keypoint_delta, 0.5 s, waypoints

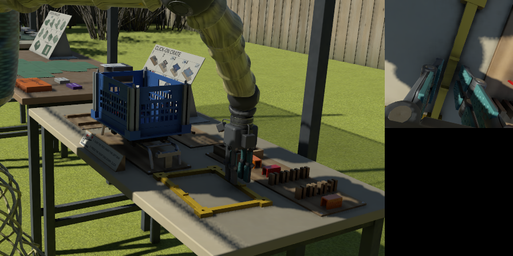R 156 527 1402, 1 100 -1, 89 0 46, 30. Base. Camera 562, 1 27 96, 100 -5 0

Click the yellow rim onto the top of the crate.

R501517500501499499501499499 B500500500
